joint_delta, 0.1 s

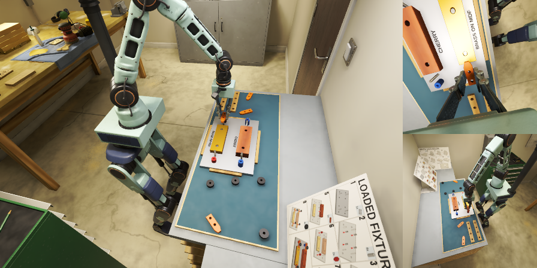R joints -32 24 -8 120 6 37 -70, 401 175 93, 0 0 -100, -100 0 0, 23. Torso joints 402. Base. Camera 549 -608 786, -23 66 -72, 96 25 -8

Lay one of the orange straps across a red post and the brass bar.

R500505501504500489500492 B500500500
